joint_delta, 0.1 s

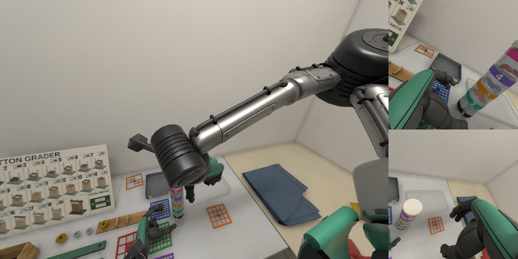R joints 132 39 -111 141 92 -101 144, 312 -140 313, 0 -1 -100, 64 -77 1, 56, tips 15 11 124, 24 82 125, 6 82 126, -10 41 66, -22 39 60. L joints 13 36 -64 112 -41 -34 150, 395 -52 81, 30 -86 -40, -94 -33 1, 74, tips 15 -2 124, 23 -91 126, 6 -91 125, -10 -41 66, -21 -40 59. Torso joints 334. Base. Camera 105 -36 617, 80 -35 -48, -39 -92 2

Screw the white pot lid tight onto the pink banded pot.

R501500501500501499499501t499500500i500500500m500500500r500500500l500500500 L498574509584539485492501t500500500i500500500m500500500r500500500l500500500 T499
